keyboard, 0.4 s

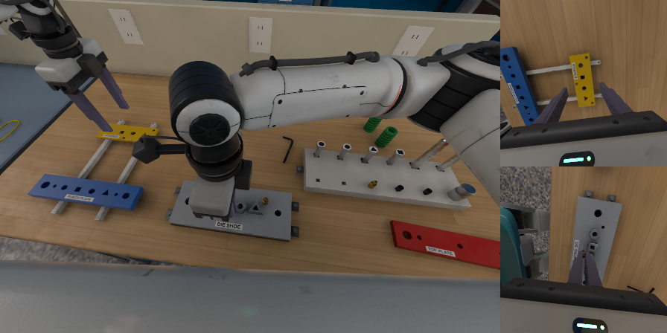R -43 378 150, 0 100 0, 14 0 99, 6. L -371 359 409, 0 100 0, 14 0 99, 80. Camera 447, 0 83 56, 100 0 0

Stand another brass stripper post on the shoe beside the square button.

R> f9 x6
